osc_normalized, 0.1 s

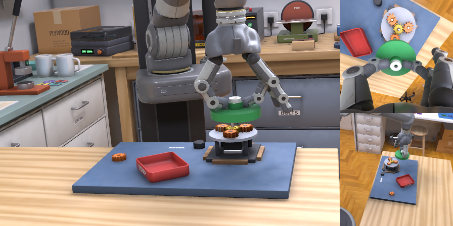R 688 90 151, -1 0 -100, 1 100 0, 26, tips 0 -27 157, 30 98 175, 0 23 160, -30 101 174. Camera 1838 -117 445, -97 6 -25, 8 99 -8

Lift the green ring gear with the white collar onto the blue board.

[0.103, -0.009, -0.094, 0.005, -0.010, -0.106, 0.85, 0.000, 0.000, 0.000, 0.000, 0.000, 0.000, 0.000, 0.000, 0.000, 0.000, -0.008, 0.004]
